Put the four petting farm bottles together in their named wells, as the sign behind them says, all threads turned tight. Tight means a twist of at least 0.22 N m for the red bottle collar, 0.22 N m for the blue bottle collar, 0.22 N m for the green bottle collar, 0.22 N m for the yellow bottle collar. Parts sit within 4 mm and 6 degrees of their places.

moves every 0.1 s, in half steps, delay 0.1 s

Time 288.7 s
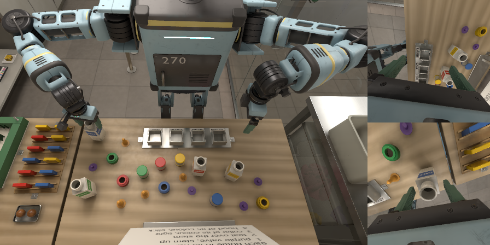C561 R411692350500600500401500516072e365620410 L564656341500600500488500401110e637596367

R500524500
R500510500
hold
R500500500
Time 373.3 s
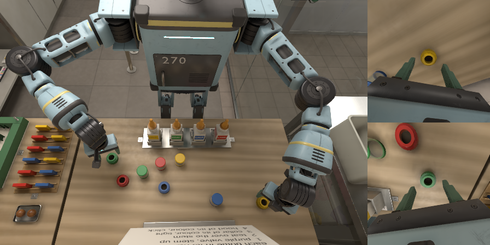C561 R431704321499600500406499466067e378627374 L590705273500600500576500436068e610623343

hold
R502500500
hold
R500504500
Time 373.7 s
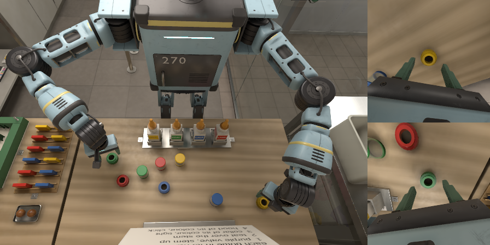C561 R431704321500600500406500466067e378627374 L590705273500600500576500435068e610623343

R500520500
R502536500
R502542498
R500540498
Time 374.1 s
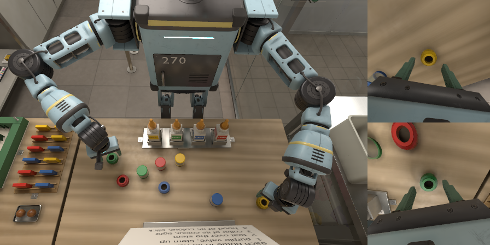C561 R431710321500600500406500466067e379629373 L590705273500600500576500436068e610623343

R500532500
R500522500
R500512500
hold
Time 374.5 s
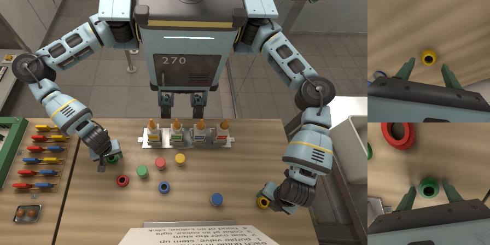C561 R432716321500600500406500466067e380632372 L590705273500600500576500436068e610623343

hold
R500498500500500500471
hold
R500500500
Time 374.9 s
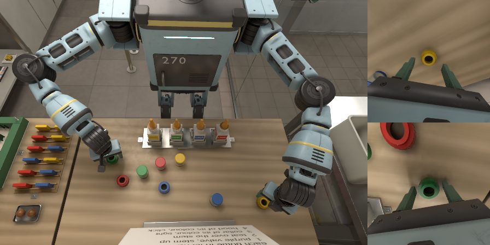C561 R432716321500600500406500466058e380632372 L590705273500600500576500436068e610623343

hold
hold
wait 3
R500480500500498500500
R502458500500494500500
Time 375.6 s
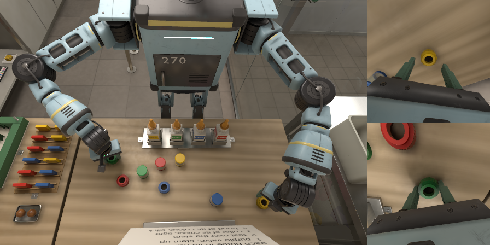C561 R432716321500600500406500466047e380632372 L590705273500600500576500436068e610623343

R506434500500486500500
R512416503500478500500
R522404507500472500500
R533402511502470500500
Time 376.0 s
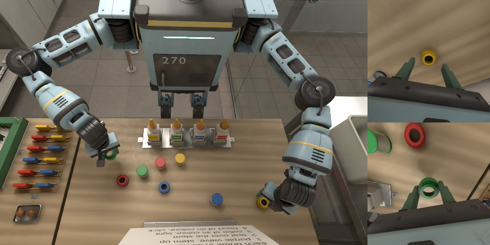C561 R433700322500600499411500454047e378627373 L590705273500600500576500436068e610623343

R545406514502470500500e507462484
R555414517502470500500
R565420521500470500500
R573430525500470500500
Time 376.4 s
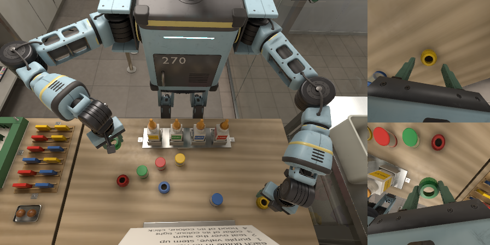C561 R444680325500600500424500434047e379620370 L590705273500600500576500436068e610623343

R581440526500470500500
R589448528500468500500
R593456530502468500500e555472443
R594464532502470498500e562472445
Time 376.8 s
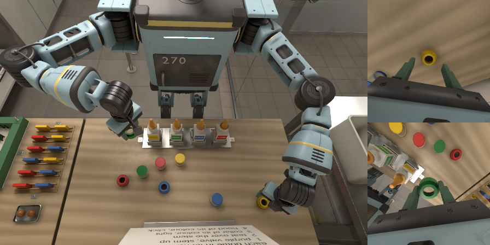C561 R462667332499600499442499418047e388615360 L590705273500600500576500436068e610623343

R596472532500472498500
R598478533500470500500
R598480532500470500500
R596486532500472498500
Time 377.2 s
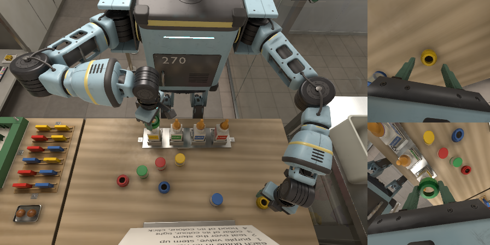C561 R483661339499600500463499407047e403610348 L589705273500600500576500436068e610623343

R583496528500476498500e578490464
R567508523500478498500e567494473
R545524516500484500500e545510482
R524538509500490500500e524522491
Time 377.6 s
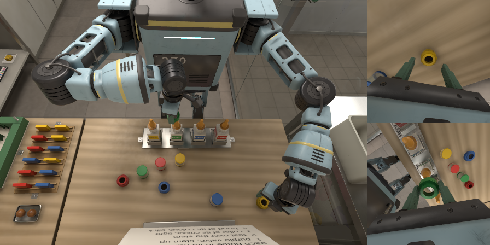C561 R500661345500600500480499402047e421607339 L590705273500600500576500436068e611623343

R508542502e508522496
R500538500
R498524500
R500510500
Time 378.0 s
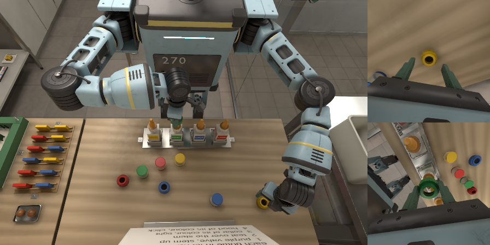C561 R501669346500600500483500402047e424612338 L589705273500600500576500435068e610624343

hold
hold
hold
R500514500
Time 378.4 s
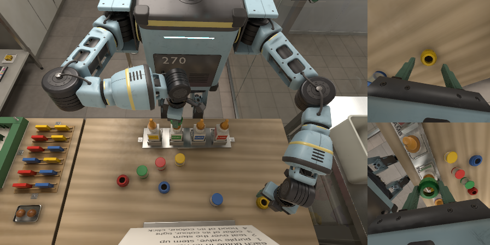C561 R502670346500600500482500402047e424613338 L590705273500600500576500436068e610623343

R502528500
R502534500
R500530500
R500528502
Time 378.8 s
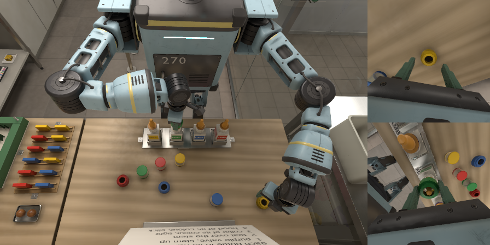C561 R502676346500600500482500402047e425616337 L590705273500600500576500435068e610623343

R500524500
R500520500
R500516500
R500514500502500500500
